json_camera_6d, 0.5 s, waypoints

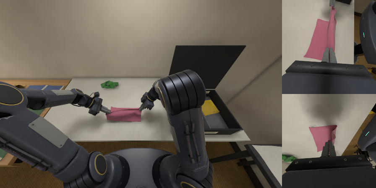R -1 107 675, -49 66 57, 9 69 -72, 2. L -227 123 660, 65 49 58, 10 70 -71, 2. Base. Head 0 49. Camera 687, 0 -66 -75
{"right": {"position": [-0.001, 0.107, 0.675], "rotation": [0.865, 0.300, 0.401, 0.092, 0.693, -0.715], "gripper": 0.002}, "left": {"position": [-0.227, 0.123, 0.660], "rotation": [0.753, -0.517, -0.407, 0.096, 0.699, -0.709], "gripper": 0.002}, "base": [0.000, 0.000, 0.000], "head": [0.001, 0.851]}

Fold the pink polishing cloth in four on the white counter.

{"right": {"position": [-0.002, 0.102, 0.725], "rotation": [0.873, 0.349, 0.341, 0.094, 0.565, -0.820], "gripper": 0.000}, "left": {"position": [-0.234, 0.119, 0.710], "rotation": [0.750, -0.581, -0.315, 0.094, 0.565, -0.820], "gripper": 0.000}, "base": [0.000, 0.000, 0.000], "head": [-0.002, 0.850]}
